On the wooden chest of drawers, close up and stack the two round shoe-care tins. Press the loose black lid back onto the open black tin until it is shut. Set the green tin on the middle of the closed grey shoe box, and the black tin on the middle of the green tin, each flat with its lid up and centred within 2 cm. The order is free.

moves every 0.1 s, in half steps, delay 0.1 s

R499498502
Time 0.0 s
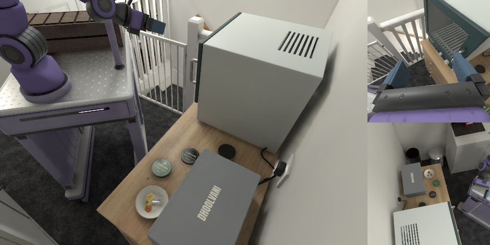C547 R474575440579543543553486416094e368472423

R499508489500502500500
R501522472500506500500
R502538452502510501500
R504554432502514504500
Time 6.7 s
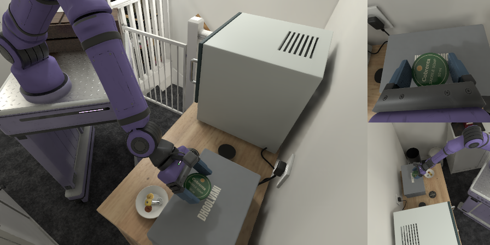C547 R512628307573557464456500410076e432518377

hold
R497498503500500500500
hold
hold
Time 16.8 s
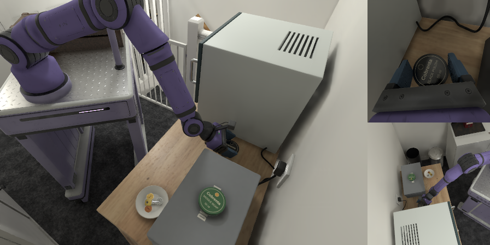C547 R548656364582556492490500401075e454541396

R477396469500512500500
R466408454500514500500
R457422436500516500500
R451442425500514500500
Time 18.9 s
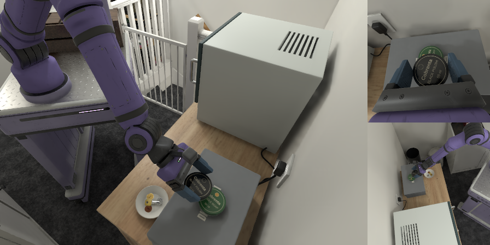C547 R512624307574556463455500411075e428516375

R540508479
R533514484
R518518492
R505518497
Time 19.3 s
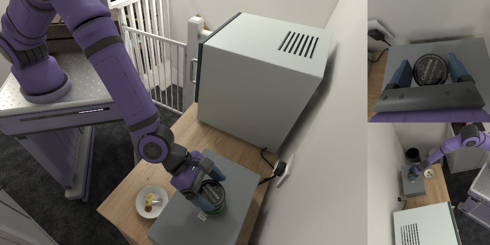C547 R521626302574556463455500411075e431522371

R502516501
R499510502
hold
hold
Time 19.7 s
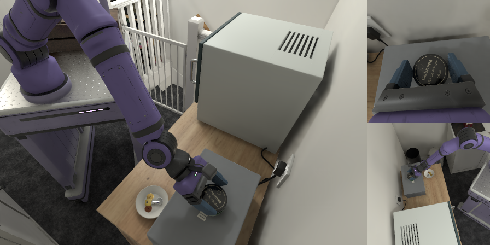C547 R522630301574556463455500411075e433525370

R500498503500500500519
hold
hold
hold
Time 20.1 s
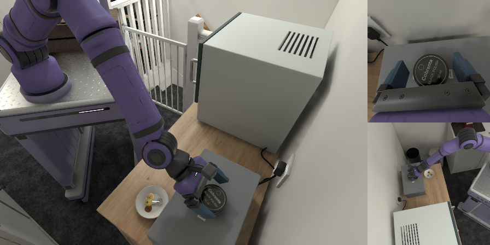C547 R522630302574556463455500411094e434526370

R495494503
R485480508
R471462515
R452444525498500499500
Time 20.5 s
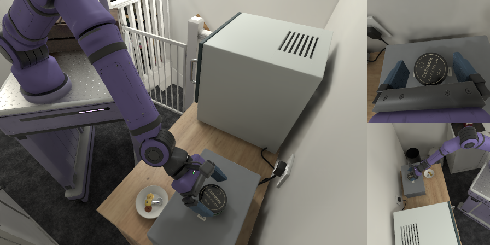C547 R520628303574556463455500411094e433524371

R434436533
R425438538498500499500
R425446538500500497500
R440458530
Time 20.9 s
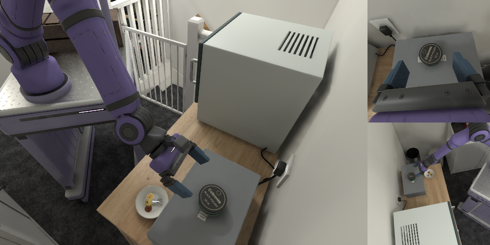C547 R506615310575555462455500411094e424509378

R457472519
R478486510
hold
R499498502
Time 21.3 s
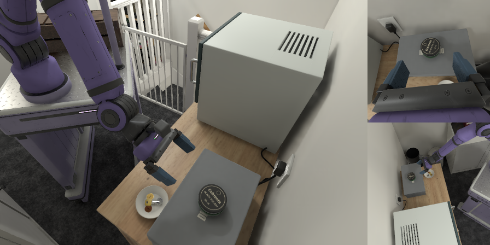C547 R499610313575555463455500411094e417502382

hold
hold
hold
hold
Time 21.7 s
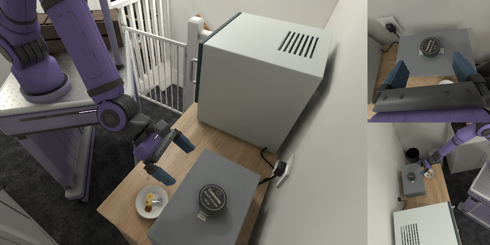C547 R498610313575555463455500411094e417502382

hold
hold
hold
hold
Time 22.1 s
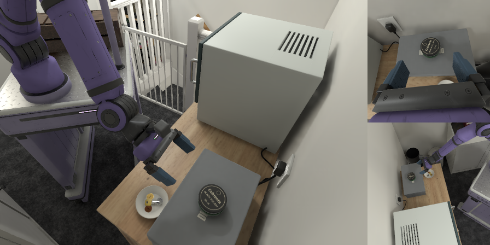C547 R498610313575555463455500411094e417502382

done
